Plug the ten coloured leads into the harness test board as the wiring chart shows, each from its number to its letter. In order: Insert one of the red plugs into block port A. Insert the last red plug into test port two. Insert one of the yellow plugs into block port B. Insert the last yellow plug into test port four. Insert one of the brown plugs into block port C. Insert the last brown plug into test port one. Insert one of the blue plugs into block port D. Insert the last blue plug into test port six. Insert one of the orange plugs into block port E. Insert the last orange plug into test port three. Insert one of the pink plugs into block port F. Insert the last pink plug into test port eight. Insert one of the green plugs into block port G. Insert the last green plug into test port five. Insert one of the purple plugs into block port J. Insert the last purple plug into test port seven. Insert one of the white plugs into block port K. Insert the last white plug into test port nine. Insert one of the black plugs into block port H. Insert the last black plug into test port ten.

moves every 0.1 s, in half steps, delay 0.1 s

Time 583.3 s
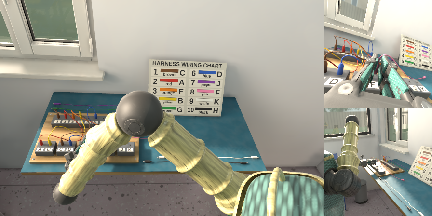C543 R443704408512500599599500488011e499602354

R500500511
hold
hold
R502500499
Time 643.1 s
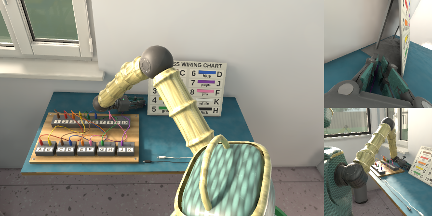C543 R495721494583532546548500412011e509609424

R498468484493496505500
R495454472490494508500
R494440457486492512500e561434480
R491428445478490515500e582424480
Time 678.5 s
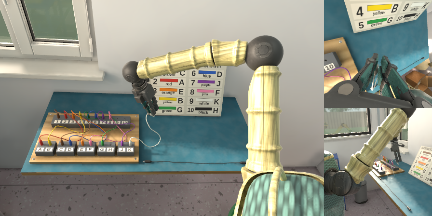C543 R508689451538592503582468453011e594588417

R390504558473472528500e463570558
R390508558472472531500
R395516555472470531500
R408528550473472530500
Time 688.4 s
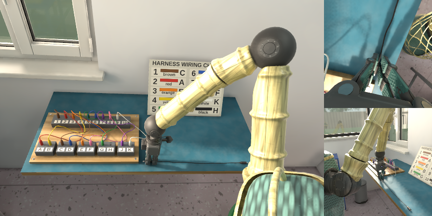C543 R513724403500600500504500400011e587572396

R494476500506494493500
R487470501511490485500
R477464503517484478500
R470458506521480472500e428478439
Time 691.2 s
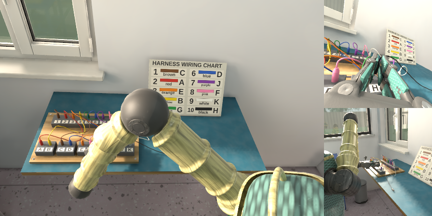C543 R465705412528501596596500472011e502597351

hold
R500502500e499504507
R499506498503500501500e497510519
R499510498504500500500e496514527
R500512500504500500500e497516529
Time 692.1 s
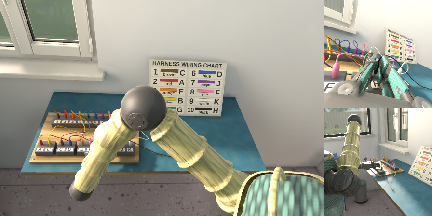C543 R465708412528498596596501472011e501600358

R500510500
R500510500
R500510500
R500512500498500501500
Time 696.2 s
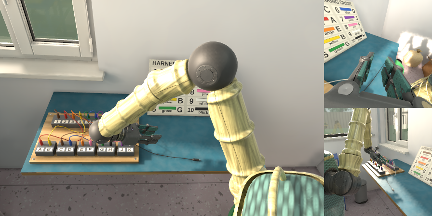C543 R516687410585544529529508405032e540573369

R620524497489542515500e601486558
R614540499490534513500
R610556499493524509500
R602566496496516506500
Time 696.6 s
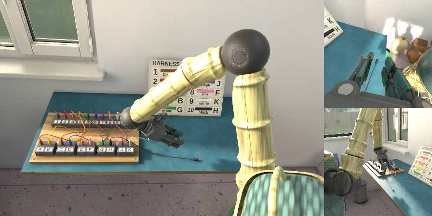C543 R542694410584554502501502400032e562569381

R587570495497508503500e530516546
R572568497498504501500e515520543
R557558496e503520533
R540544497
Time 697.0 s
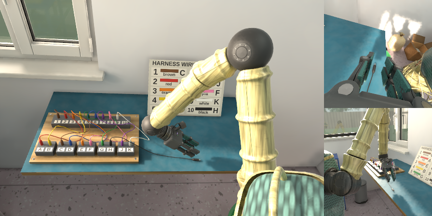C543 R560709409583556495495500400032e569572391

R523528497
R510518498
hold
R500502500
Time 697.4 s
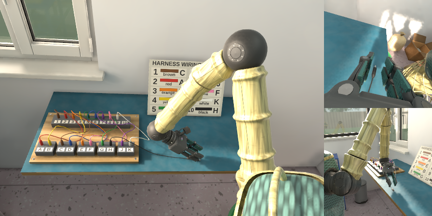C543 R564715409583556496495500400032e568575395

hold
hold
R500506500501500502486
R500512500
R500522500499500503500
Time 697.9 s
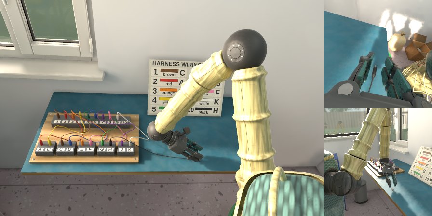C543 R564715409583556496495500400032e568575395

R500526500
R500522500501498502500
R499514498e496508510
R499506498e501506508
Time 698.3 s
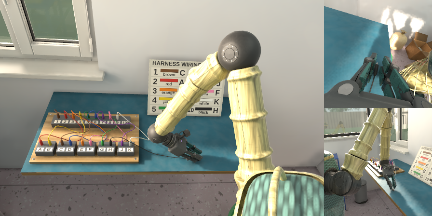C543 R564720409582557496496500400018e565577397

hold
hold
R499500498500500500482
hold
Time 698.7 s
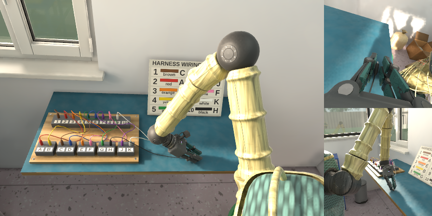C543 R564721409582557497496500400018e565578399

hold
hold
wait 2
R500492500
R496484500498500501500
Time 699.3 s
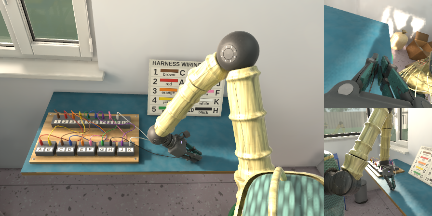C543 R564721409582557497496500400011e565578399

R486472497495496504500
R475460497492492507500
R460444497490488513500
R445432498485484517500e570474482
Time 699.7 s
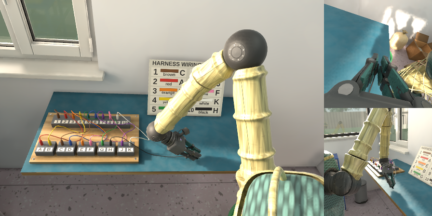C543 R561716409580560497499497400011e570575396

R435426498480480519500e579480492
R424424498475476523500e575488498
R415426498473474524500e565496506
R410432497474472526500e552506518
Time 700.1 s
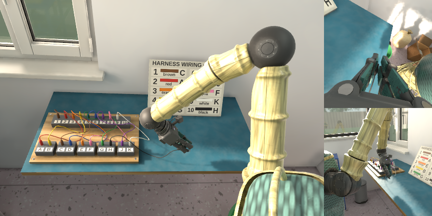C543 R549702408572569499513486402011e586570393

R407446499474472526500e535516527
R403458500474474526500e517524536
R397474501474474526500e499532546
R390484499474474526500e484536552
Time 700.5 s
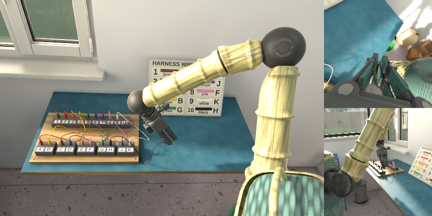C543 R527688408557582497539470413011e594572398

R388494500474474526500
R387500503473472528500
R392502511473472528500
R401502523474474528500
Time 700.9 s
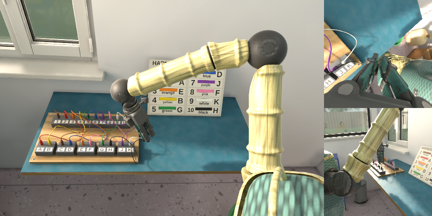C543 R503685408542590490562464430011e588580408

R411502540473474528500
R423504559473474528500e491570568
R443504583473474528500e506578573
R463506601474474528500e513580568
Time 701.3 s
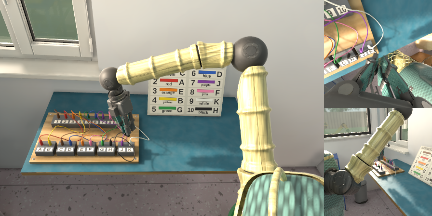C543 R484685416527594478580466451011e583593420

R477512613474474528500
R487522617474474528500
R493534617474472528500
R497546611476472525500
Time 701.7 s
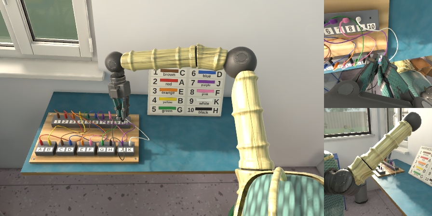C543 R478687439514592464594476475011e585610434

R497560600477476524500
R498568587479478523500
R501564562482480520500
R501554539484484515500
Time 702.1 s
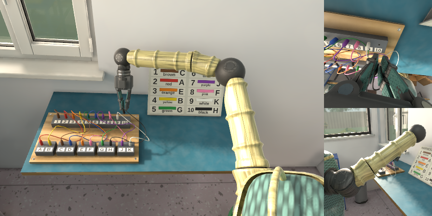C543 R477698460506586449600491496011e583627444

R498540516491490510500
R499526503496494506500
R501514493
R500504489
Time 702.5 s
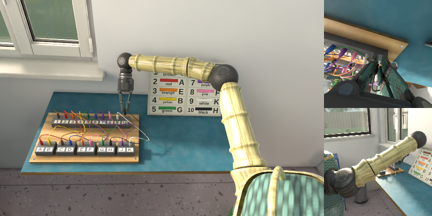C543 R477707466504582443600499506011e581636447

R501500491500500500500
hold
hold
hold
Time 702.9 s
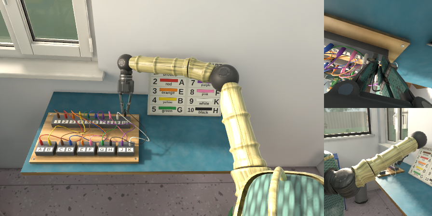C543 R477708464504582443600500506011e582636447

R497502499
R497506499499498503500
R497510499499496503500
R499510498
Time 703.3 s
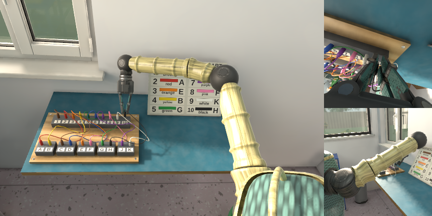C543 R477709465503582442600501507011e581637447

R499510498501498502500
R499510498
R499510498
R499508498
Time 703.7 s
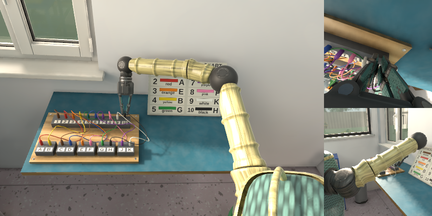C543 R477711464503582442600502508011e581638448

R499510498
R499510498e500510504
R499512498
R499514498
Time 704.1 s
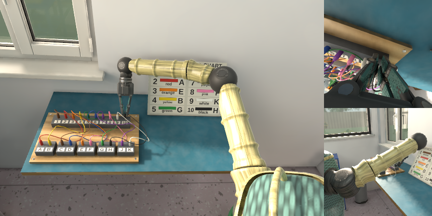C543 R477712464504581442600502508011e581639448

R499516498
R499518498
R499522498
R499520498
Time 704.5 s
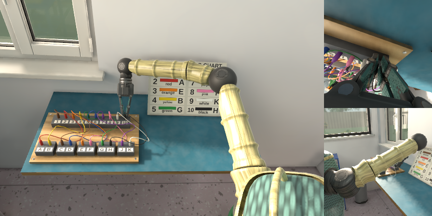C543 R477714464504581442600502508011e581640448

R499520498
R499524498
R498502501500500500500
R500500500502500499500
